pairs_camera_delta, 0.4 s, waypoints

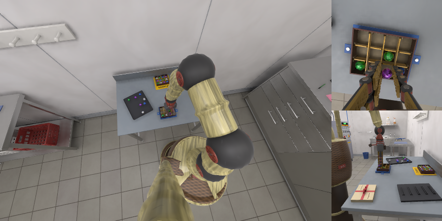R 36 14 1001, 0 37 93, 92 -36 14, 22. Base. Camera 999, 0 -36 -93

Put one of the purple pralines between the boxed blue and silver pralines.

position x=-1 y=+0 z=+3 rotation rx=+0.1 ry=+0.2 rz=-0.1 grip=-2 | base forward=+0 left=+0 turn_left=+0.0
